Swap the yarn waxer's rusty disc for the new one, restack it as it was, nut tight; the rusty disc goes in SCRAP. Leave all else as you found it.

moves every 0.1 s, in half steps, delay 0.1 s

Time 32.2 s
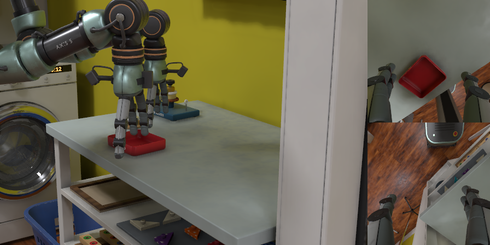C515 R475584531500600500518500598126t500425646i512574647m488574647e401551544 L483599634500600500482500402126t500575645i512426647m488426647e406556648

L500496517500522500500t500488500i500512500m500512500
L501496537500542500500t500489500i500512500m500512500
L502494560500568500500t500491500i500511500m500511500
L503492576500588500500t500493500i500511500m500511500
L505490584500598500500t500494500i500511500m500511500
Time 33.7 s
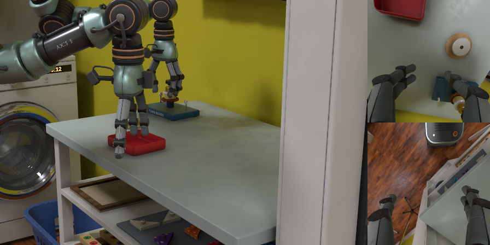C515 R475584531500600500518500598126t500425646i512574647m488574647e401551544 L488593692500600500444500583054t500538646i512467647m488467647e409541703

L504490581500600500500t500495500i500501500m500501500
L504490581500598500500t500495500i500499500m500499500
L506488579501596498500
L503488576501594498500
L503488576500592500500
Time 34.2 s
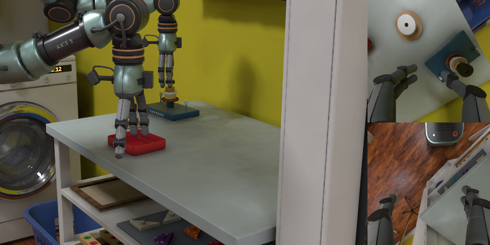C515 R475584531500600500518500598126t500425646i512574647m488574647e401551544 L490591714500600500530500595047t500533645i512469647m488469647e410531714

L503490576500592500500
L505490574501592498500
L501490564501580498500
L502490550501564498500
L500496532500542500500
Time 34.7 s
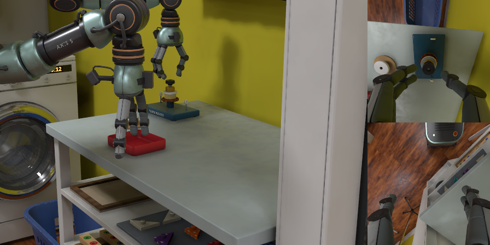C515 R475584531500600500518500598126t500425646i512574647m488574647e401551544 L491589733500600499587500548047t500533645i512469647m488469647e413524718

L499500512500518500500
hold
hold
L497498498
hold
hold
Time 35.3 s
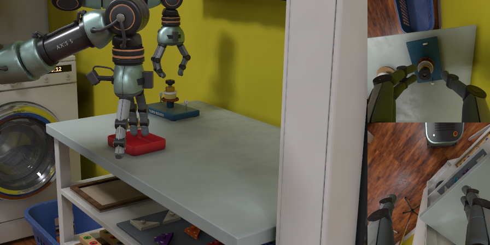C515 R475584531500600500518500598126t500425646i512574647m488574647e401551544 L491590735500600499591501541047t500533645i512469647m488469647e414524717

hold
hold
L497496498
L495494497
hold
L495496497
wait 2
